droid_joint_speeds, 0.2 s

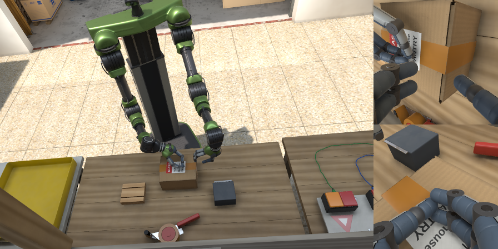R joints 2 6 96 61 -75 44, 655 -99 916, 79 30 -53, 35 -94 -1, 0, tips 0 -6 145, 12 3 146, -12 0 144. L joints -12 53 43 0 -97 -103, 698 4 958, -28 -58 -76, 32 69 -65, 39, tips 0 29 146, 12 -28 147, -12 -28 146. Torso joints 624. Base. Camera 1485 -277 2273, -62 19 -76, 42 90 -12

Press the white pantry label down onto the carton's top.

[0.20, -0.08, 0.10, 0.06, -0.18, -0.08, 1.00, 0.000, 0.000, 0.000, 0.000, 0.000, 0.000, 0.000, 0.000, 0.000, 0.00, 0.00, 0.00, 0.00, 0.00, 0.00, 0.69, 0.000, 0.000, 0.000, 0.000, 0.000, 0.000, 0.000, 0.000, 0.000, 0.000, 0.000, 0.000, 0.00]
